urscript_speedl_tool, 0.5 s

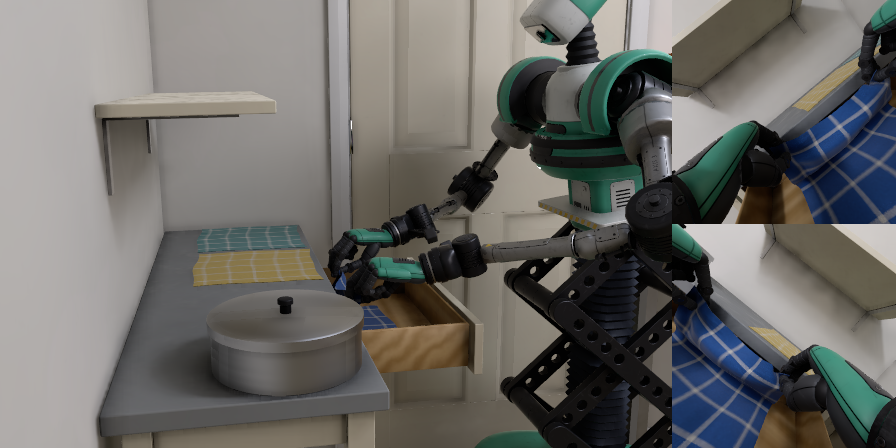R 7 419 1447, -54 81 -22, -75 -58 -30, 0, tips 20 59 115, 21 67 127, 4 60 126, -10 42 60, -22 41 54. L 38 419 1238, -58 82 2, 82 58 -5, 0, tips 21 -57 117, 21 -68 127, 4 -60 126, -10 -40 66, -21 -39 60. Base. Camera 1211, 0 21 98, 100 2 0

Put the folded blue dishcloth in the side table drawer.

speedl(in_tool([0.009, -0.054, -0.004, 0.18, 0.02, -0.02]), a=5) # right
rq_move(255) # right
set_thumb([0.000, 0.000, 0.000]) # right
set_index([0.000, 0.000, 0.000]) # right
set_middle([0.000, 0.000, 0.000]) # right
set_ring([0.000, 0.000, 0.000]) # right
set_little([0.000, 0.000, 0.000]) # right
speedl(in_tool([0.010, 0.053, -0.002, -0.18, 0.02, 0.02]), a=5) # left
rq_move(255) # left
set_thumb([0.000, 0.000, 0.000]) # left
set_index([0.000, 0.000, 0.000]) # left
set_middle([0.000, 0.000, 0.000]) # left
set_ring([0.000, 0.000, 0.000]) # left
set_little([0.000, 0.000, 0.000]) # left
set_base([0.000, 0.000, 0.000])
